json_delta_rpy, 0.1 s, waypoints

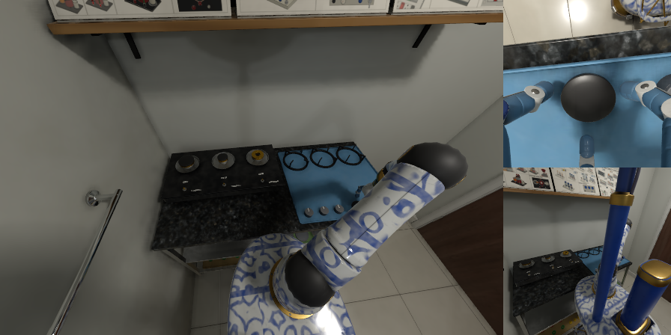R 329 -431 40, 0 -1 -100, 60 80 -1, 78, tips 0 -47 146, 41 24 146, -41 23 146. Base. Camera 17 140 761, 64 -9 -76, -13 -99 0

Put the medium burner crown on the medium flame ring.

{"arm": {"position": {"x": 0.1, "y": 0.5, "z": 0.1}, "rotation": {"roll": -0.2, "pitch": 0.0, "yaw": -0.1}, "thumb": {"thumb_x": 0.0, "thumb_y": -0.2, "thumb_z": 0.0}, "index": {"index_x": 0.5, "index_y": -0.3, "index_z": 0.0}, "middle": {"middle_x": 0.0, "middle_y": -0.1, "middle_z": 0.0}}, "base": {"forward": 0.0, "left": 0.3, "turn_left": 0.0}}
